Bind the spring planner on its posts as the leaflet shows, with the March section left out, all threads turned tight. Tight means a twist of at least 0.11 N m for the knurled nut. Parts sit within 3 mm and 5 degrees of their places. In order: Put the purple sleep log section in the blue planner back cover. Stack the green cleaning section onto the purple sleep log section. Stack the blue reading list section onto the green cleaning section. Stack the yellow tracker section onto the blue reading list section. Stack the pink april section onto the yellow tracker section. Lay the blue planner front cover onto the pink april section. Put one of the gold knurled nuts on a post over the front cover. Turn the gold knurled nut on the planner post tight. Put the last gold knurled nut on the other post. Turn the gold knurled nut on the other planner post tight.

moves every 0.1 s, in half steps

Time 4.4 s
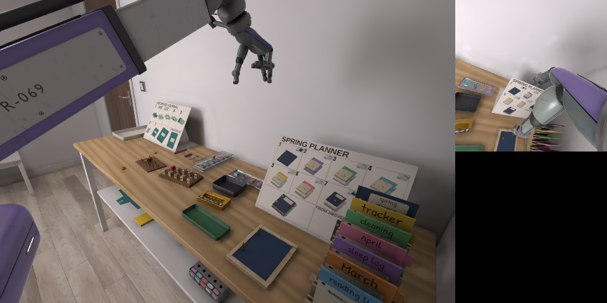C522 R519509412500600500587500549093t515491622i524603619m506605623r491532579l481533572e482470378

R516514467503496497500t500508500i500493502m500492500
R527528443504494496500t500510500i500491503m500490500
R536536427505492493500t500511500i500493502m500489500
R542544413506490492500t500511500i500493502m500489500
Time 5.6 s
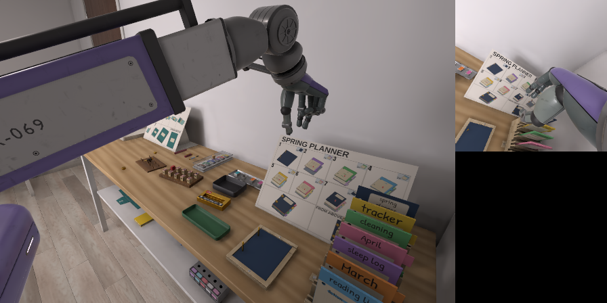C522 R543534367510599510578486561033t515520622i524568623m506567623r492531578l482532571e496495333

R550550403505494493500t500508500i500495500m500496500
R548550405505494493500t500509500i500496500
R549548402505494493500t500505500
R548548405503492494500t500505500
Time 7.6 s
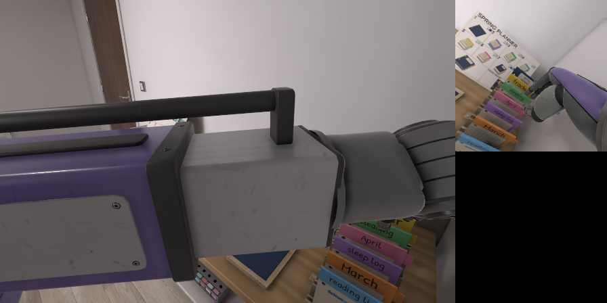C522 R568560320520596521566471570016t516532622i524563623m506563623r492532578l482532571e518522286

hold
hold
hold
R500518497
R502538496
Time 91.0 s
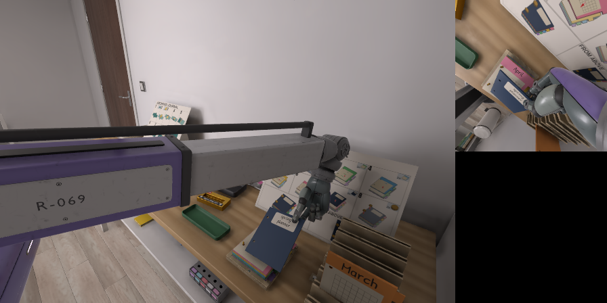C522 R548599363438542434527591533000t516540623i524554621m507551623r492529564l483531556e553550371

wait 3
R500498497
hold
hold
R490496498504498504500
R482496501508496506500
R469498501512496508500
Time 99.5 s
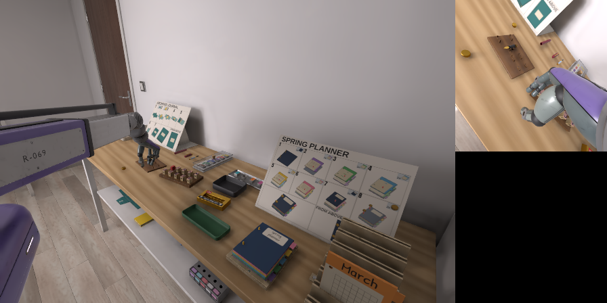C522 R403607472488598482537521590034t514523622i524572623m506572623r491531578l482532570e405549428

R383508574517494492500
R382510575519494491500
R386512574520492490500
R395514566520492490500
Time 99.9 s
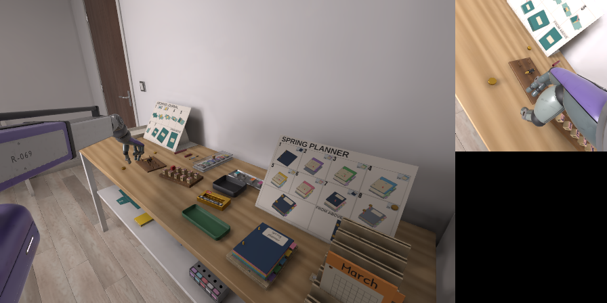C522 R381610487496600493534508594034t514523622i524572623m506572623r491531578l482532570e384553437

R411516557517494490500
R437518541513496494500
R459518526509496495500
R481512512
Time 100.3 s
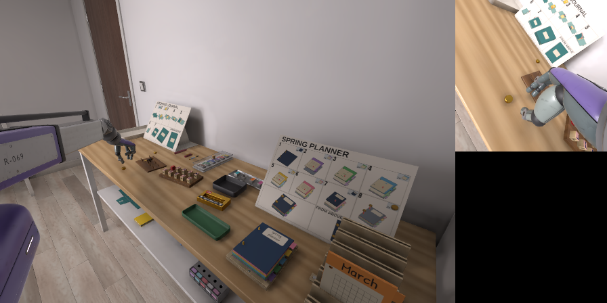C522 R370613494501600500531500595034t514523622i524572623m506572623r491531578l482532570e370558442

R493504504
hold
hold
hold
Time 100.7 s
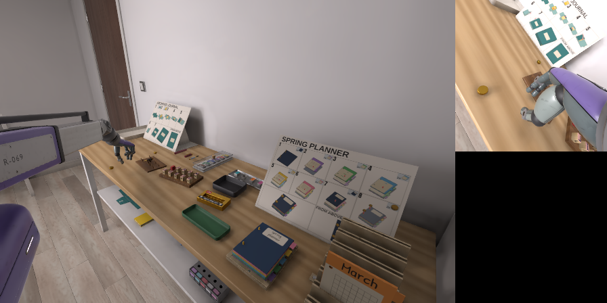C522 R369614495501600500531499595034t514523622i524572623m506572623r491531578l482532570e369559442

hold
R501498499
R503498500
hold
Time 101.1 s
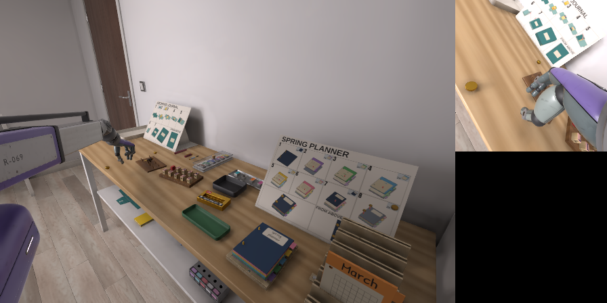C522 R369614495501600500531499595034t514523622i524572623m506572623r491531578l482532570e369559442

hold
hold
R487498501501490501500
R470498503501480501500
R442500507500468500500
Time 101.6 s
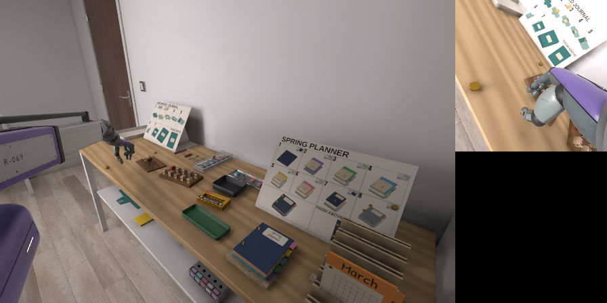C522 R367614495500600501526499597034t514523622i524572623m506572623r491531578l482532570e369559443

R422500512500460500500
R412500513500456500500
R419498512500460500500
R440498508501468501500
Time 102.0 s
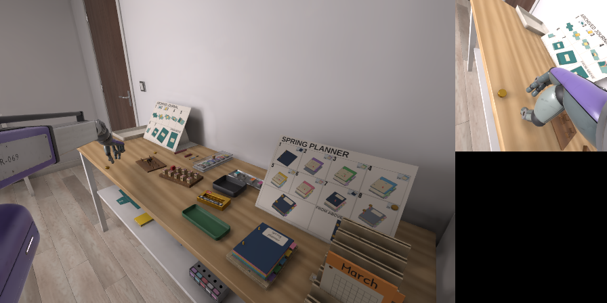C522 R352614498501600501500499600034t514523622i524572623m506572623r491531578l482532570e362560445

R459498505500476503500
R480498502500486503500
R492498500
R499498499500498500500
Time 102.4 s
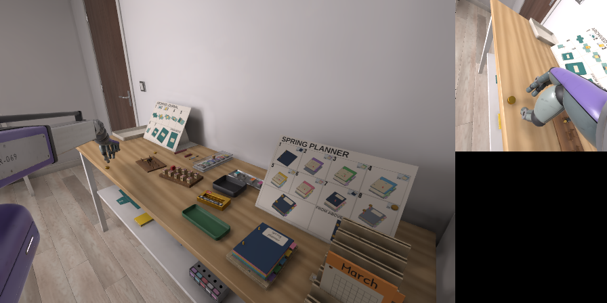C522 R346614499500600501489499599034t514523622i524572623m506572623r491531578l482532570e360560447

hold
hold
R490510495
R479522492
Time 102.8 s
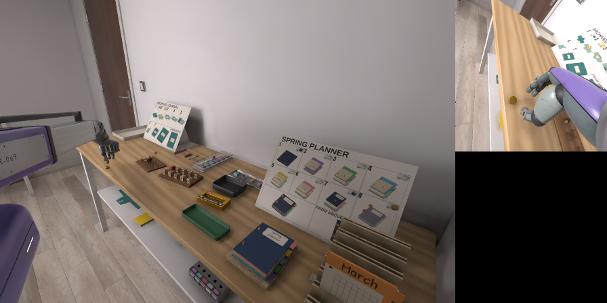C522 R345616498500600500488500599034t514523622i524572623m506572623r491531578l482532570e359560447

R471538492
R475546493
R483546494
R493534495
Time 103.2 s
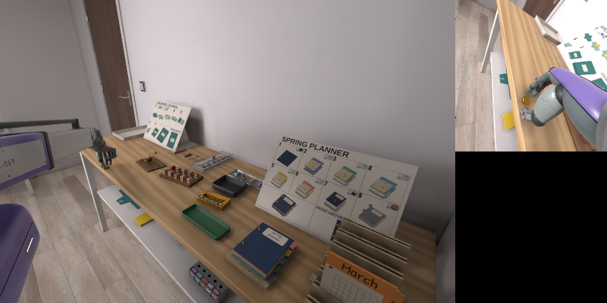C522 R341624497500600500489500599034t514523622i524572623m506572623r491531578l482532570e355567446

R497516497
hold
R501500499
Rt501502500i500498500m500498500
Rt501505500i500494500m500495500
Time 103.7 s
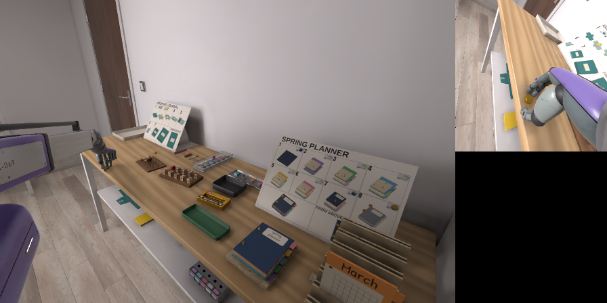C522 R341626497500600500489500599032t515524622i524571623m506571623r491531578l482532570e355569446

hold
Rt500504500i500494500m500495500
Rt500504500i500494499m500495500
Ri500494499m500495500
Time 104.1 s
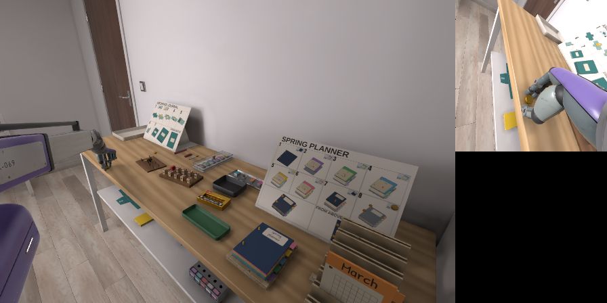C522 R341626497500600500489500599020t515529622i524563623m506565623r491531578l482532570e355569446

Rt500504500i500495499m500495500
Rt500504500i500498500m500495500
Rt500504500m500495500
Rt500499500i500499500m500500499
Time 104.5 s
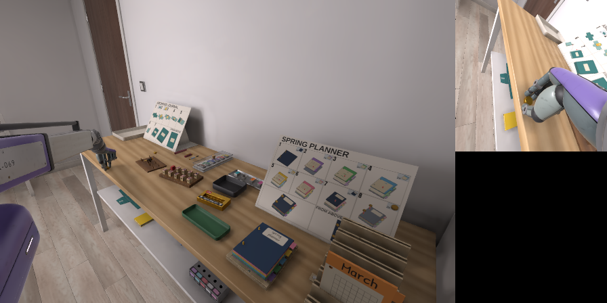C522 R341626497500600500489500599015t515531622i524561623m506561624r491531578l482532570e355569446

Ri500497499m500501499
Ri500495499
Rt500502500i500501500m500499500
Rt500509498i499499500m500496499r500500499l501500500
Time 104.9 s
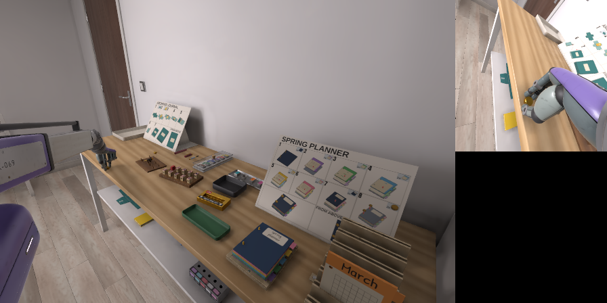C522 R341626497500600500489500599016t515530622i524560622m506562623r491531578l482532570e355569446

Rt501514496i499497499m500494498r500499496l501499497
Rt501516494i499493498m500492497l502499496
Rr500499496
Rt501514495i499493498m499491496r500499496l502500496
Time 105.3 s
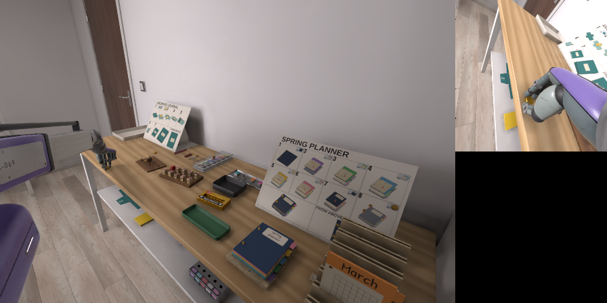C522 R341626497500600500489500599011t516534621i524558622m507562623r492530574l483531566e355570446

Rr500499496l501499496
Rr500499496
Rr500499496l501499496
Rr500499496l501500496
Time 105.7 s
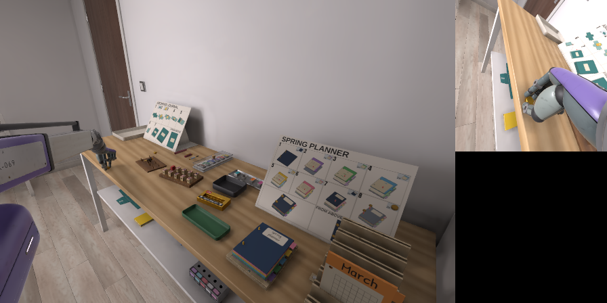C522 R341626497500600500489500599011t516533621i524558622m506561623r492529570l484530561e355570446

R501494499
R501488499r500499496l500500498
R501478499
R501468499r500500496l500500499
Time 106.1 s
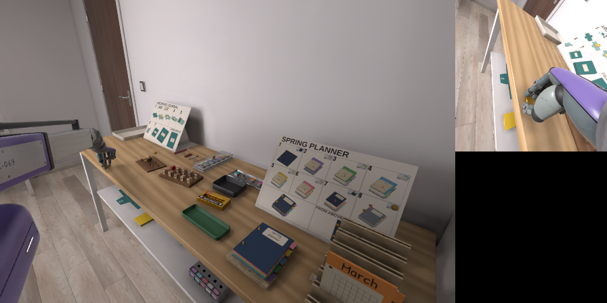C522 R341623497500600500489500599011t516533621i524558622m506561623r492528567l483530558e355568446

R512460492499496501500
R532460479499490501500
R561464460500482500500
R589472443500474500500
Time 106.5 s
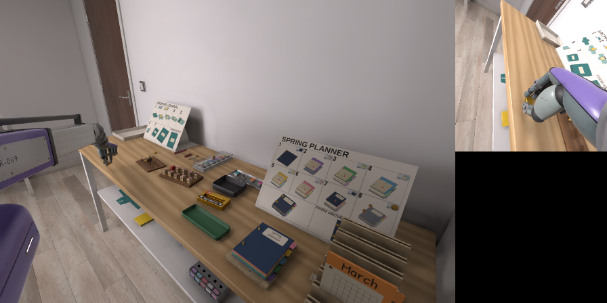C522 R348617493500600500481500598011t516533621i524558622m506561623r492528565l483531557e361562443

R608476432500470500500
R618478428500470500500
R620482426500472500500
R621484425499474501500
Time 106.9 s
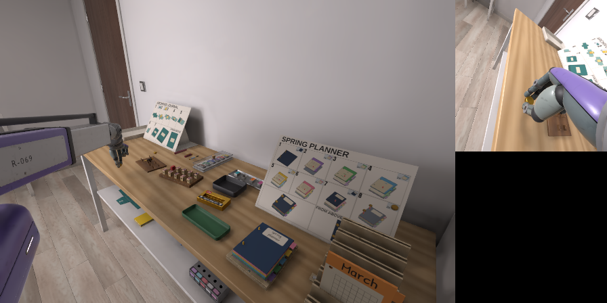C522 R369613479500600501462499593011t516533621i524558622m506561623r492528565l483531557e383558431

R621486425499476501500
R621486425499476501500
R623488424500476500500
R621488422499478499500t500512496r500501497
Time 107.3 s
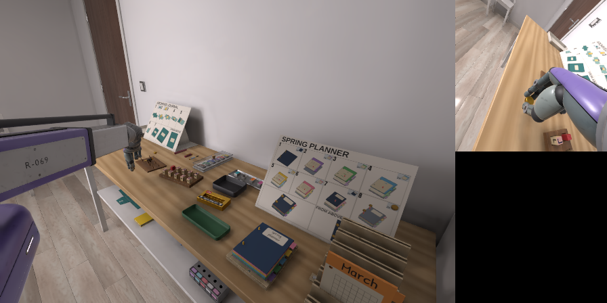C522 R392611465499600501449499586011t516533621i524558622m506561623r492528565l483531557e406556419

R621490422499480499500
R623490424497480500500
R621490425497480500500
R621492425497480500500
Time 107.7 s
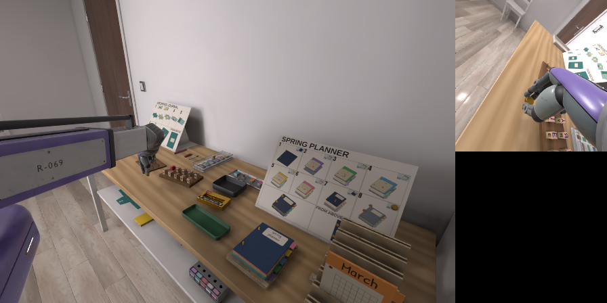C522 R414609451499600501438499578011t515533621i524558622m506561623r492529564l483531556e427554408

R621492422499480499500
R624492422499480499500
R624492422499480499500
R621494425497482500500
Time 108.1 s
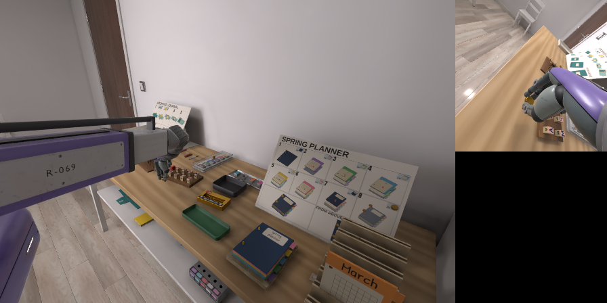C522 R437608436500600501428499570011t515533621i524558622m506561623r492529564l483531556e448553397

R623494424497482500500
R624494422497480500500
R624494422499480499500
R623496424499480499500
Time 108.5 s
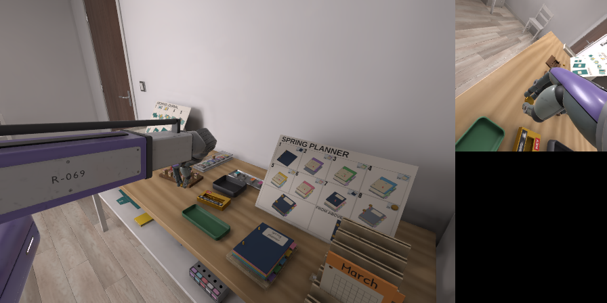C522 R459607422499600501420499560011t515533621i524558622m506561623r492529564l483531556e468553388

R623496424497480500500
R621498422497478500500
R623498424497478500500
R624498422499478499500
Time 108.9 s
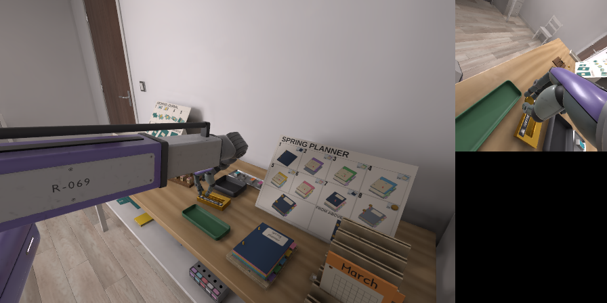C522 R482607408499600501413498548011t515533621i524558622m506561623r492529564l483531556e489553380

R623500424499478499500
R621502422499476499500
R621504422496472498500
R623504421496470498500
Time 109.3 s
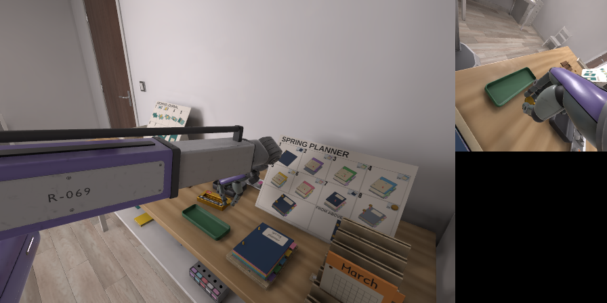C522 R504607394499600501406499534011t515533621i524558622m506561623r492529564l483531556e510553372

R618506425497470500500
R607510433499472499500
R583514446499476499500
R560516462497482497500
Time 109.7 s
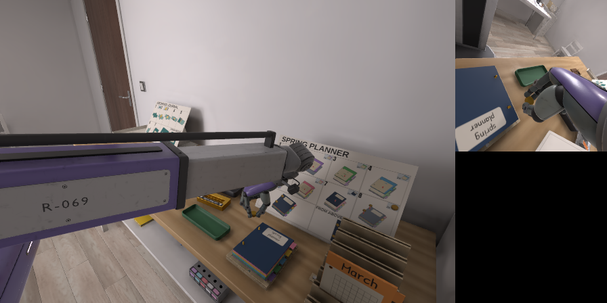C522 R523610382499600501401499517011t515533621i524558622m506561623r492529564l483531556e529555367

R535514476497488500500
R518508487t499512496m500490496
hold
R500498497499500499500
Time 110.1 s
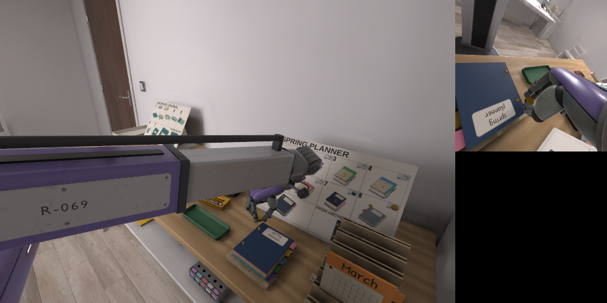C522 R526611380499600500401499513011t515533622i524557622m506561623r492529564l483531556e534557366

hold
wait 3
R497498497
hold
Rt501513496
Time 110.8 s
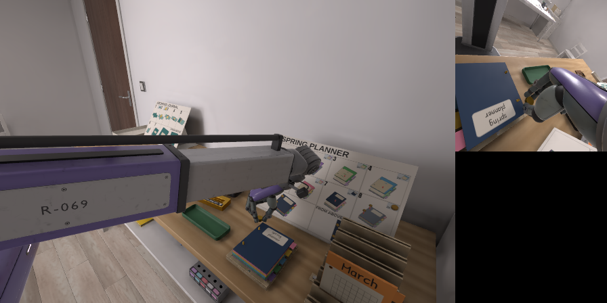C522 R526611380499600500401499513011t514533622i524557622m506561623r492529564l483531556e533557367

hold
hold
R498502486
R497504476501500499500
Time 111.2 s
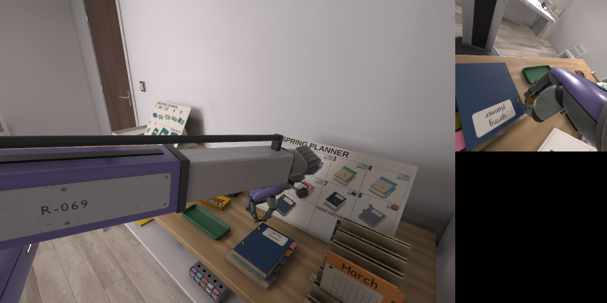C522 R526611379499600500401499513011t515533622i524557622m506561623r492529564l483531556e533557366

R497508473
R498510480
R499510487
R499506493
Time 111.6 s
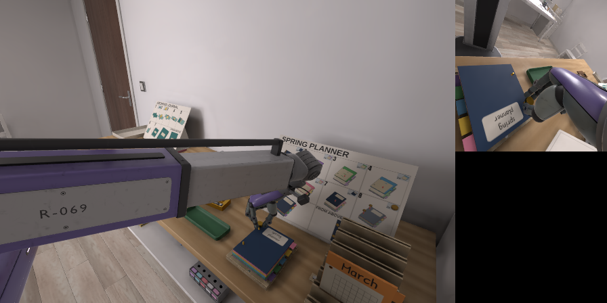C522 R526614376500600500401500513011t515533622i524557622m506561623r492529564l483531556e533559363

R500504497
R499504499
R499504499
R499504499
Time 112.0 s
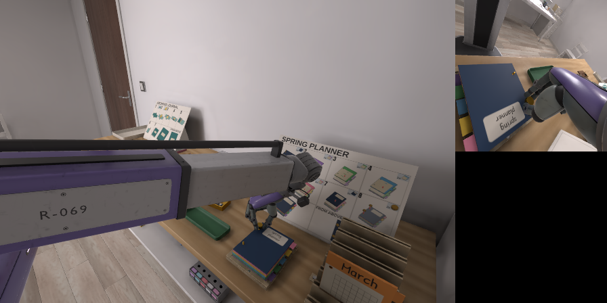C522 R525615376500600500401500513011t515533622i524557622m506561623r492529564l483531556e533560362

R500504497
Rt502513495i499496499
hold
hold
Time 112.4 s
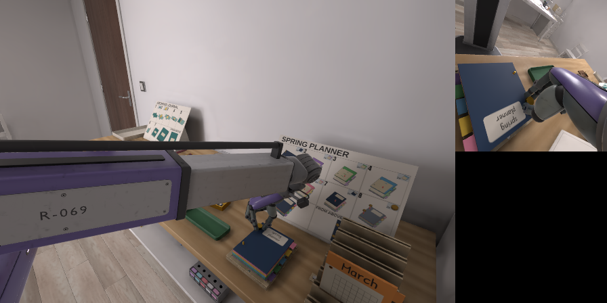C522 R525616376500600500401500513011t515533622i524557622m506561623r492529564l483531556e533560363

R499498499500528500500t502515495i499494499m500489495
R499498499500560500500t502516494
R496498498501594499500
R496498498501614499500t501516494m499488494
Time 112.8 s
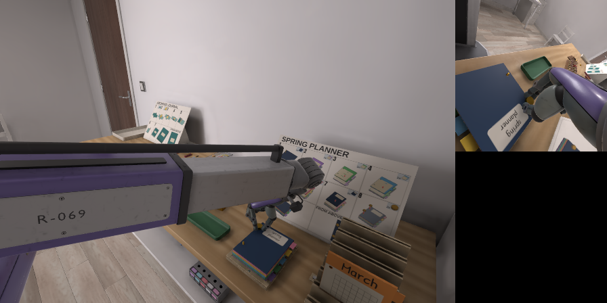C522 R525616376500600500410500543011t516533622i524557622m507561623r492529564l483531556e531560355

R497498500501628499500
R499498501500632500500
R499498501501630499500
R499498501501630499500
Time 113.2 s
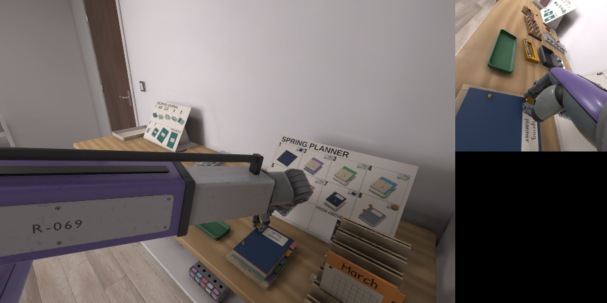C522 R525616376499600499471501596010t516533622i524556622m507561622r492529564l483531556e515560340

R500498500501630499500
R501498501501630499500
R501498501500622497500
R503498500502612496500
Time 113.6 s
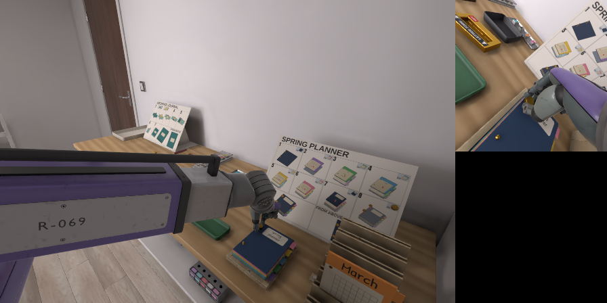C522 R525616377498600499551501586010t516533622i524556622m507561622r492529564l483531556e494559339

R501498499500606497500
R503498500500604497500
R503498500499606499500
R504498499497612497500
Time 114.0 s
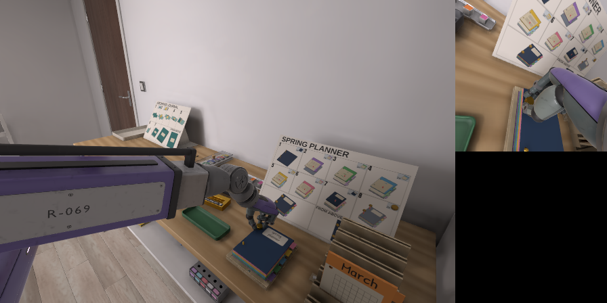C522 R526616377498600501594501534010t516533622i524556622m507561622r492529564l483531556e483559348

R504498499497622497500
R506498497497628497500
R504498496499630499500
R504498496499628499500
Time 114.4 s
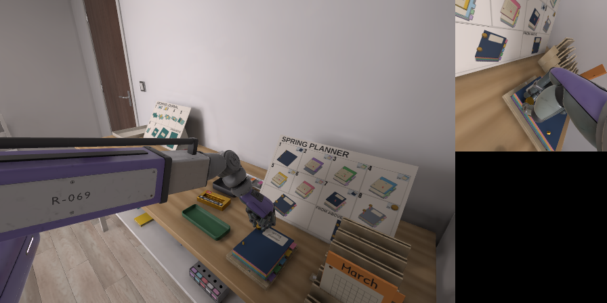C522 R526616377499600501590501456010t516532622i524556621m507560622r492529564l483531556e483559367

R502496496497630500500i499497499m499490496
R502496496497630500500
R502498496499626501500
R500498494499612501500
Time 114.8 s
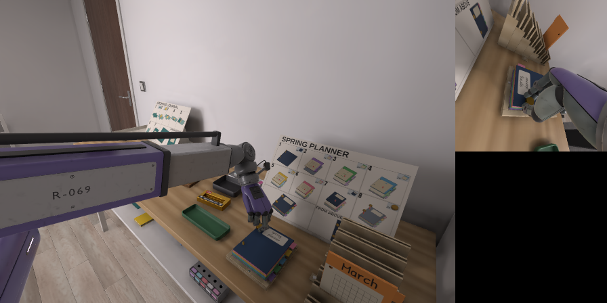C522 R527616376501600501528501404010t515532622i523556621m506560622r492529564l483531556e498560383

R500496494498590504500t501513495i499497499m500492497r500500499
R500496497498554504500t500504499i500499500m500497499
Rt500499500i500501500m500501500r499500500l499500500
Rr499500500l499500500
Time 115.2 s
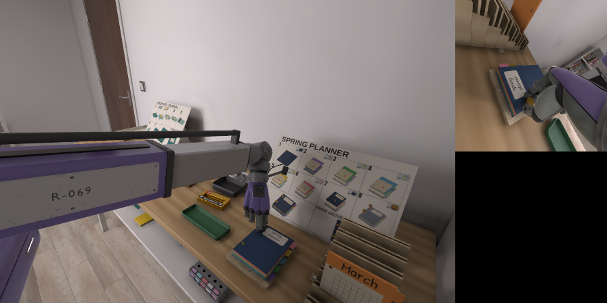C522 R527616376500600500486500401013t515531622i523557622m506562623r492529564l483530556e509560387

R500498497500500500500i500501500m500500499r500500499l501500500
Rt501499499i500501500m500500499r501500500l501500500
Rt501497500i500503501m500503500
Rt501496500i500507501m500506500r500500503l500500502
Rt500497500i500508501m500505501r499500503l500500509
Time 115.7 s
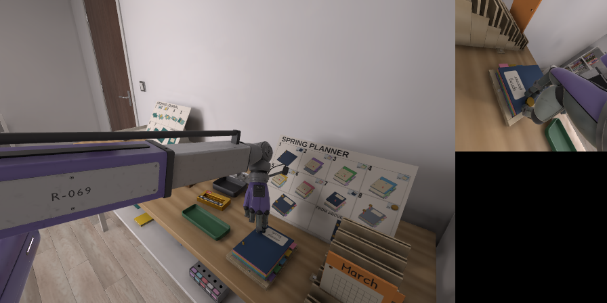C522 R527616376500600500486500401021t516528622i523562623m506566622r493529566l483530557e509560387

Rt499500500r499501509l500500507
R499496499500496503500i500504500l500501509
R500492500498474513500t500497500i500506500m500504500
R500486503496444520500m500503500r500501503l500501505
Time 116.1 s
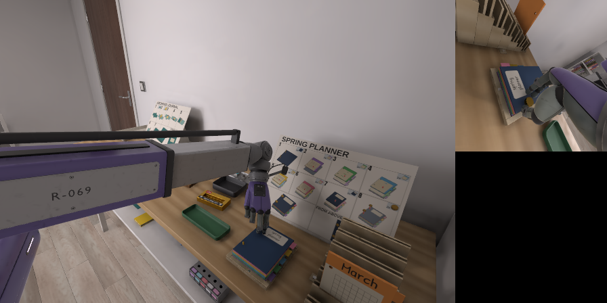C522 R527615376496600499496499400028t515526622i523569623m506570623r492530574l482531566e509560387

R498488504496412517500r500501503l500502504
R496490501497390508500l500501502
R494496500499378501500r499501502l500501502
R494496500499374499500l500500502
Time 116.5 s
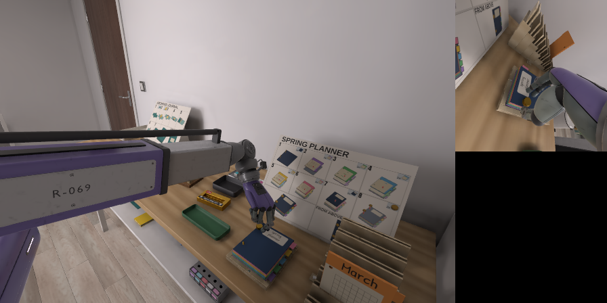C522 R526614377492599492562498421032t515524622i523571623m506571623r491531577l482532569e496559384

R494498500500374497500
R496496498501374499500
R494498497501374499500
R496498496503376497500
